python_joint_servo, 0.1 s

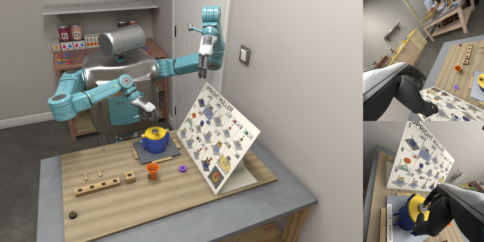R joints 107 16 -83 129 61 -80 73, 382 61 160, 3 4 -100, 73 69 5, 14, tips 17 26 106, 18 67 108, 6 44 74. L joints 125 41 -50 77 89 -110 11, 520 262 449, 0 0 -100, -86 50 0, 68, tips 15 -5 124, 23 -88 126, 7 -88 125. Torso joints 204. Base. Camera 1429 -210 881, -77 32 -55, 38 93 1
right.servo_j([1.875, 0.273, -1.448, 2.252, 1.063, -1.402, 1.270])
right.gripper.move(0.014)
right.move_thumb(0.017, 0.026, 0.106)
right.move_index(0.018, 0.067, 0.108)
right.move_middle(0.006, 0.044, 0.074)
left.servo_j([2.189, 0.714, -0.878, 1.344, 1.558, -1.923, 0.187])
left.gripper.move(0.068)
left.move_thumb(0.015, -0.005, 0.124)
left.move_index(0.023, -0.088, 0.126)
left.move_middle(0.007, -0.088, 0.125)
torso.move(0.204)
base.move(0.000, 0.000, 0.000)

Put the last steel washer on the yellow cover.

right.servo_j([1.812, 0.482, -1.446, 2.358, 1.144, -1.226, 0.946])
right.move_thumb(0.017, 0.027, 0.106)
left.move_middle(0.007, -0.087, 0.125)
